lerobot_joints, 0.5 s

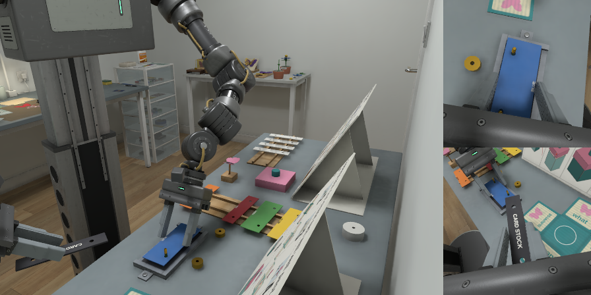R joints 48 62 -83 94 -26 21 -140, 472 -292 144, 21 76 -62, 96 -27 0, 27. L joints 41 12 -75 76 -42 -27 -134, 472 -54 35, 15 -54 -83, -96 -27 0, 57. Torso joints 884. Base. Camera 990 -407 487, -66 65 -37, 71 70 -3
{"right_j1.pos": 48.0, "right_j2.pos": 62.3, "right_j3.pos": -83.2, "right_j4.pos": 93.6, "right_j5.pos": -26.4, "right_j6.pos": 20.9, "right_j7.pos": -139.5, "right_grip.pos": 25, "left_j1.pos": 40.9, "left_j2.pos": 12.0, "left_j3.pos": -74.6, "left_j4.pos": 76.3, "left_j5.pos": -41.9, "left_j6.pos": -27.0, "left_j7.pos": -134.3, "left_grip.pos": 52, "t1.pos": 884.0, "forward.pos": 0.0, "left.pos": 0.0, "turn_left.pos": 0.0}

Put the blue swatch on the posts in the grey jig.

{"right_j1.pos": 47.9, "right_j2.pos": 62.3, "right_j3.pos": -83.2, "right_j4.pos": 93.6, "right_j5.pos": -26.4, "right_j6.pos": 20.9, "right_j7.pos": -139.5, "right_grip.pos": 20, "left_j1.pos": 40.6, "left_j2.pos": 11.6, "left_j3.pos": -75.1, "left_j4.pos": 74.9, "left_j5.pos": -40.8, "left_j6.pos": -26.3, "left_j7.pos": -135.3, "left_grip.pos": 61, "t1.pos": 884.0, "forward.pos": 0.0, "left.pos": 0.0, "turn_left.pos": 0.0}
